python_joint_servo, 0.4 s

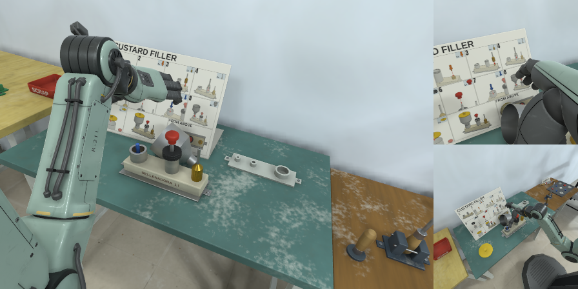R joints -19 -3 138 -8 -84 61, 539 170 241, 33 55 -77, 86 -52 0, 115, tips 19 -43 126, 27 155 126, 5 154 128, -16 154 125. Torso joints 662. Camera 56 -210 545, 78 23 -58, 36 -93 11
arm.servo_j([-0.335, -0.045, 2.410, -0.136, -1.462, 1.067])
arm.gripper.move(0.115)
arm.move_thumb(0.019, -0.043, 0.126)
arm.move_index(0.027, 0.155, 0.126)
arm.move_middle(0.005, 0.154, 0.128)
arm.move_ring(-0.016, 0.154, 0.125)
torso.move(0.662)

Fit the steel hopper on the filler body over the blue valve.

arm.servo_j([-0.323, -0.003, 2.359, -0.136, -1.498, 0.963])
arm.move_thumb(0.019, -0.032, 0.137)
arm.move_index(0.027, 0.144, 0.137)
arm.move_middle(0.005, 0.143, 0.139)
arm.move_ring(-0.016, 0.142, 0.135)
